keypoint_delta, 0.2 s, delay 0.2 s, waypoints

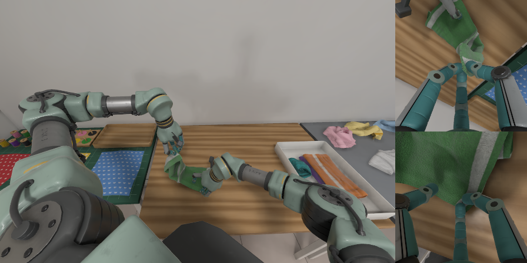R 26 643 370, -32 93 18, 82 37 -44, 31, tips 0 -49 146, 10 5 146, -10 4 146. L -91 459 440, 15 98 9, -43 14 -89, 2, tips 0 17 147, 4 -1 148, -6 -2 149. Base. Head 37 39. Camera 1441, 0 63 77, 100 0 0

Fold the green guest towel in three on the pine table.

R525501488497496506503500502t500500500i500501501m499501501 L512518495489502487503498517t500482491i474514479m528515478 B500500500 E495502
